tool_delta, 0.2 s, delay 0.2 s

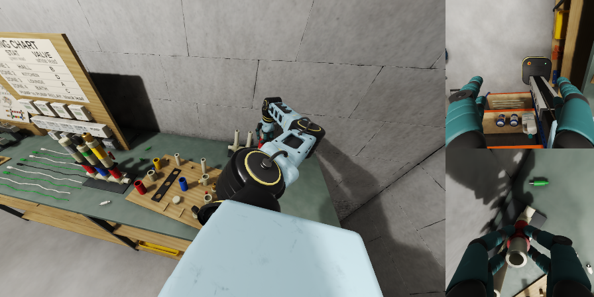R 231 538 662, 1 100 9, 34 8 -94, 12, tips 19 -14 130, 19 14 130, -19 15 130, -19 -15 130. L -301 267 -269, 0 100 0, 27 0 96, 112, tips 19 66 131, 19 -66 131, -19 -66 131, -19 66 131. Base. Head -74 43. Camera 663, 0 68 73, 100 0 0

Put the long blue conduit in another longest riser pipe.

R500500500500500500515t499492501i500508501m500506501r500494501 L500500500500500500500 B500500500 E501500
